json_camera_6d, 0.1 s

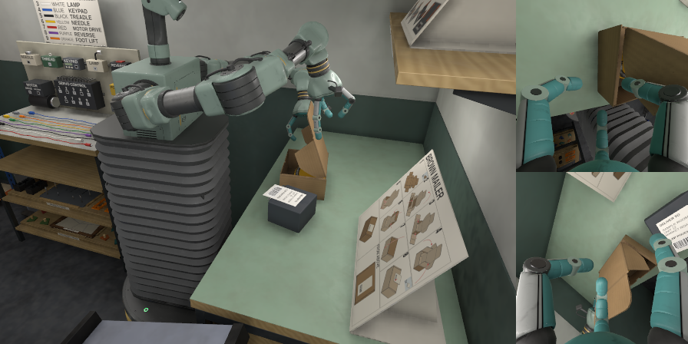R 223 -155 981, 37 77 52, -91 17 39, 68, tips 0 -22 133, 71 41 147, -19 11 133. L 185 -134 1320, -1 100 1, 36 2 -93, 65, tips 0 40 142, 35 -20 142, -35 -20 143. Base. Camera 645, 1 -87 -49
{"right": {"position": [0.223, -0.155, 0.981], "rotation": [-0.208, 0.613, -0.762, -0.905, 0.174, 0.387], "gripper": 0.068, "thumb": [0.000, -0.022, 0.133], "index": [0.071, 0.041, 0.147], "middle": [-0.019, 0.011, 0.133]}, "left": {"position": [0.185, -0.134, 1.320], "rotation": [0.933, 0.002, 0.360, 0.360, 0.016, -0.933], "gripper": 0.065, "thumb": [0.000, 0.040, 0.142], "index": [0.035, -0.020, 0.142], "middle": [-0.035, -0.020, 0.143]}, "base": [0.000, 0.000, 0.000]}

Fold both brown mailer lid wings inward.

{"right": {"position": [0.244, -0.187, 1.007], "rotation": [-0.554, 0.587, -0.591, -0.752, -0.049, 0.657], "gripper": 0.068, "thumb": [0.000, -0.023, 0.132], "index": [0.070, 0.040, 0.147], "middle": [-0.019, 0.011, 0.133]}, "left": {"position": [0.188, -0.125, 1.317], "rotation": [0.849, 0.022, 0.529, 0.527, 0.047, -0.848], "gripper": 0.064, "thumb": [0.000, 0.041, 0.142], "index": [0.035, -0.020, 0.142], "middle": [-0.035, -0.020, 0.143]}, "base": [0.000, 0.000, 0.000]}
